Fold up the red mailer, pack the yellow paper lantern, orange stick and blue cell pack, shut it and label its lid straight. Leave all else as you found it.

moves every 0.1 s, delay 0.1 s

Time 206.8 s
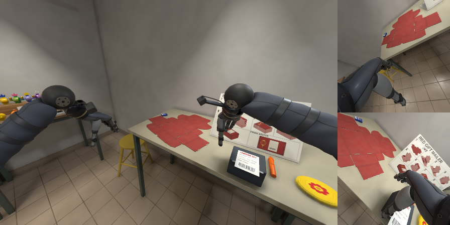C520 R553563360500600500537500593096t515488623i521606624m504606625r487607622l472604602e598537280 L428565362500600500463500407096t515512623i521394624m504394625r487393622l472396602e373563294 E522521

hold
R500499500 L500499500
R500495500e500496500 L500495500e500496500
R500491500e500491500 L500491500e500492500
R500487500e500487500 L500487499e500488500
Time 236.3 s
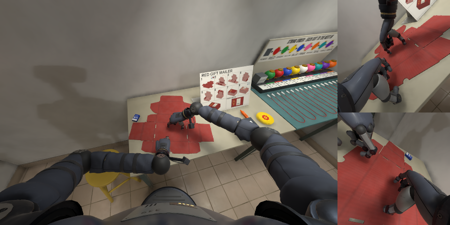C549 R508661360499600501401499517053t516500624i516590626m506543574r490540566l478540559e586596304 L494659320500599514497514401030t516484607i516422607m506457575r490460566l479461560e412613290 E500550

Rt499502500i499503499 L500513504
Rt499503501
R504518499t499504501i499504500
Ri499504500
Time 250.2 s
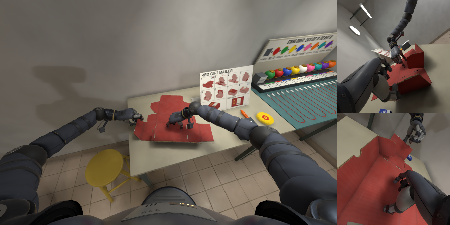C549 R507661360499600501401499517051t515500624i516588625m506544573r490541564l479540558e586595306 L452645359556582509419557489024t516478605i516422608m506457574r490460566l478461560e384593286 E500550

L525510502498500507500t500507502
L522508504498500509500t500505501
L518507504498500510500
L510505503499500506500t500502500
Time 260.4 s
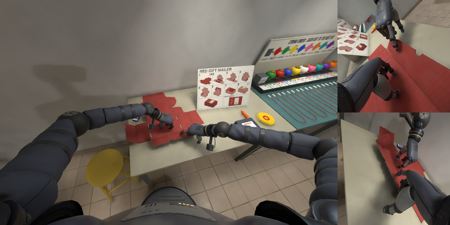C549 R531658336493600505414491551066t515498624i521615618m506544574r490540566l478539559e619581285 L495661357499600501401499489027t509488623i517435623m506456566r491460559l479461553e413584314 E500550

R494500486i497481507 Lt506506501i498477502m500499501r499498500l500499500
Ri498485504 Lt506506501i498477502m500500503r499499502l500499502
R500502503i499489502 Li498477502m500500504r500500503l500500503
R500502503 Lt506504501m500501504r500500503
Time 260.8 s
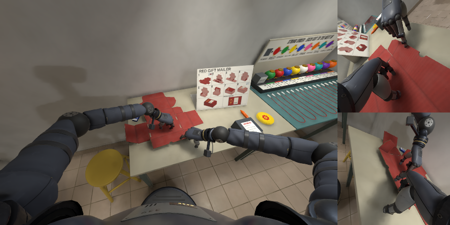C549 R527657331492600505414491551056t515498624i516595626m506544574r490540566l478539559e618584283 L495661358500600502401500489034t509492624i517431624m506456567r490459559l479460554e412584314 E500550

Ri499495501 L497522495t506505501r500501503l500501502
R503501507t500503500i500497500 Li499479502m500500503l500501502
R511495519499499500500t500501500i501500500 Lr500500502
R519488530499498500500t500504500i501499499 L496522495m500500502
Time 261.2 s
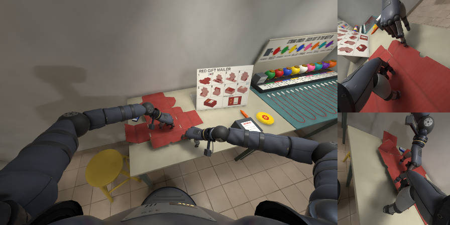C549 R528657332492600505414491550052t515500624i515590626m506544574r490540566l478539559e618583284 L495661358500600502401500489035t509493624i516429624m506457571r490460563l478461557e412584314 E500550

R527478529499497500500t500505498i500498496 L496523495r500500501l501500501
R534472522500495501500t500507494i500493489
R539475515500492502500t500510488i500490484 Lm500500501r500500501
R541483513501489503500t500511485i500496492 Ll500500501
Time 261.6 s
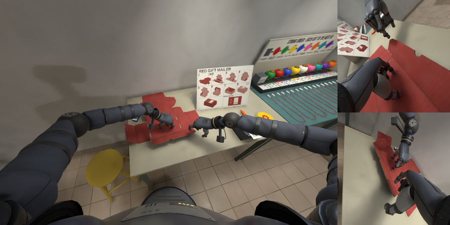C549 R541646342491600505411490545042t515507621i515584619m506544574r490540566l478539559e622572284 L495661358500600502401501489035t509492624i516428625m506457572r490459564l479461558e412584314 E500550

R541496516501487503500t500505491i501497493
R540510521500485502500t500502496i500500499
R535521522499486501500t500504500i501494498m500500499r500500499 Lt506506500
R527529520500489501500t500501498i500498498m499500500r501500500
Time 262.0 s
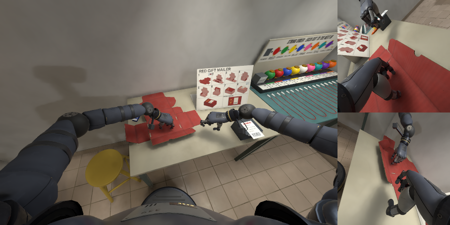C549 R559646349487599504405486526032t516514609i516580610m506544574r490540566l478539559e624572280 L495661358501600502401501489035t509492624i516428625m506457573r490459565l478461559e412585314 E500550

R516537514500493500500t500504500i501495499m500500499r500500499
R507541508t500510499i501490497m500500497r500500497l501501498
R501536504500499499500t500502498i500499498m500500501r500500501l500501500e488516509
R500527503t500497498i499505499l500500501e491511507 L497523495
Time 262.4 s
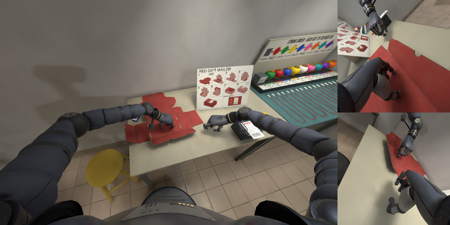C549 R565661353486599502403486518021t515522609i517571608m506544572r490540564l479539558e618581284 L495661358501600502401501489035t509492624i516428625m506457573r490459565l478461559e412585314 E500550

R500516503m500500502r500500502
hold
Rt500497500i500501500
Rt500497500
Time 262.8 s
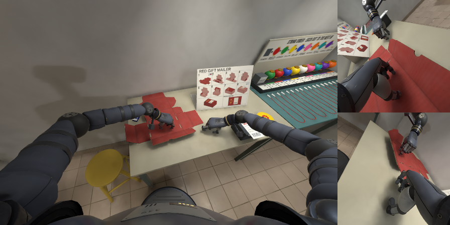C549 R565665353487599503403486518028t515518607i516578607m506544574r490540566l478539560e616584286 L495661358501600502401501489035t509492624i516428625m506457573r490459565l478461559e412585314 E500550

R500504505499499500500t501496500
R491504520499494500500 L498523496
R481505537500489501500 L500523496
R477505543499488501500t499498500 L500523497
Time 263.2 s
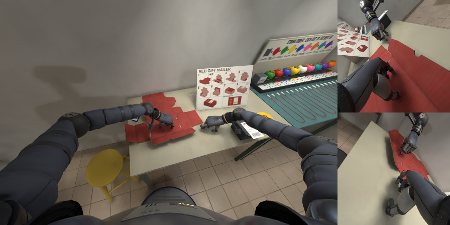C549 R562665359487599502402486512031t517515607i516578607m506544574r490540566l478539560e613585290 L495661359501600502401501489035t509493624i516429625m506457573r490459565l478461559e412585314 E500550

R479506539499489500500
R482506534500490500500t498499500
R486506527500492500500
R490507521499494500500
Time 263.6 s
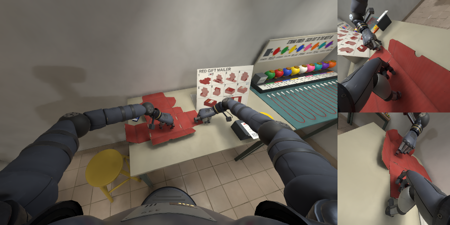C549 R554665373486599500401486496031t517515607i516578607m506544574r490540566l478539560e591589307 L496661358501600502401501489036t509494624i517430625m506457573r490459565l478461559e413585314 E500550

R492506514499496500500t498500500
Rt497500500e463499512
R498505503
R499505502500499501500
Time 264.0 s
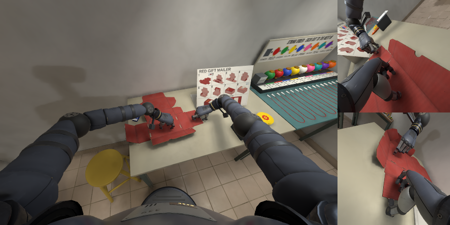C549 R551665377487599499401487492031t516515607i516578607m506544574r490540566l478539560e571588316 L496661358501600502401501489036t509494624i516430625m506457573r490459565l478461559e413585314 E500550

hold
Rt498501499
hold
hold
R500500501 L499519497
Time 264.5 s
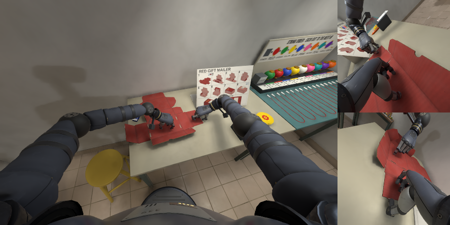C549 R551665377487599500401487492030t516516607i516578607m506544574r490540566l478539560e570588316 L495661358501600502401501489036t509494624i516430625m506457573r490459565l478461559e413585314 E500550

R499493498e545497488 L499516498
R499488496 L499513499499500501500
R499487495t501501499 L499509499
R500487496500500500500 L500506500500500500500e501499501
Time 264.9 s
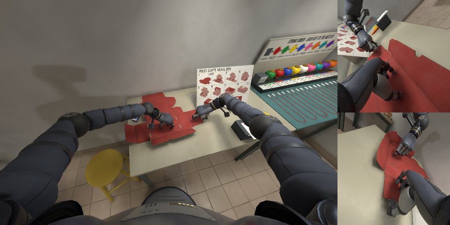C549 R551661375486599499401486491030t514516607i516578607m506544574r490540566l478539560e584586311 L495661358501600501401501490039t513497624i517429625m506457573r490459565l478461559e412585313 E500550

R502487496t502500500 L502503502
R502487495 L502498502t500501500i499485499m500500501r500501501l500500501
R502476491 L501479501501500500500i499495499
R500464486 L500458500i500498499m500500501r500500501
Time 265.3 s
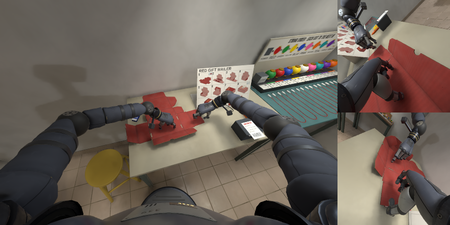C550 R551655371487599499401487491029t516517607i516578607m506544574r490540566l478539560e593583306 L495659357501600501401501490052t515499624i515407626m506457573r490460565l478461559e412583313 E500550

R498464485501501500500e529480486 L497448499500499500500i500501500e486469505
R498473487500503500500 L495448497
R498480489499506500500 L487454493
R496485488499510500500 L477461488499499501500
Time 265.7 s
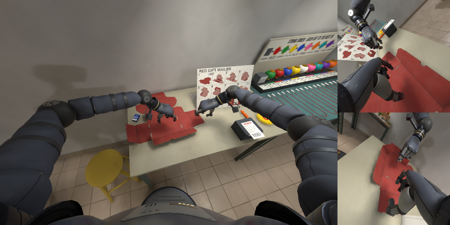C549 R551641367487599500401487493030t516516607i516578607m506544574r490540566l478539560e606576301 L495640357501600502401502489052t515499624i515407625m506457574r490460566l478461560e406572315 E500550

R493486485500514500500 L468465484499498501500
R491487483500517500500 L465468481499498500500e465480480
R491490484499518500500 L477480486e479486487
R492493486499517500500 L492494495
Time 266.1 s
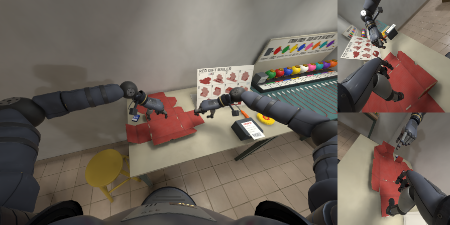C550 R548634360488599503402488517030t516516607i516578607m506544574r490540566l478539560e615571293 L481622350501600501401501486052t515499624i515407625m506457574r490460566l478461560e392562308 E500550

R494496488499516500500 L500502501499500501500
R494496489499516500500
R492494488500516499500e509487491
R491493486500516499500e507484494
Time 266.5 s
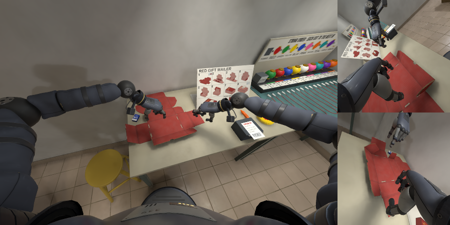C550 R544632354490599504410489541030t516516607i516578607m506544574r490540566l478539560e621567286 L480622349500600500401500486052t515499624i515407625m506457574r490460566l478461560e389561306 E500550

R491493486499516500500
R492494487499516500500
R493495488499516500500
R493494488499516500500
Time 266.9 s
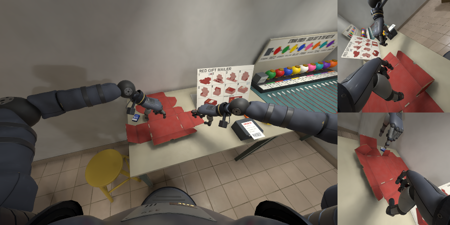C550 R541629348492599506422490562030t516516607i516578607m506544574r490540566l478539560e624561284 L480622349500600500401500486052t515499624i515407625m506457574r490460566l478461560e390561307 E500550

R493494488499516499500
R492494488500516499500
R491494488500516500500 L500500500
R492493488499516500500
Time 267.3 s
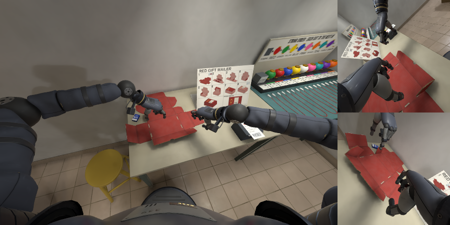C550 R537626343494600507439491579030t516516607i516578607m506544574r490540566l478539560e624563282 L480622349500600500401500486052t515499624i515407625m506457574r490460566l478461560e390561307 E500550

R493494488499516500500
R492494488499516499500
R492493488500516499500
R492494487500516499500
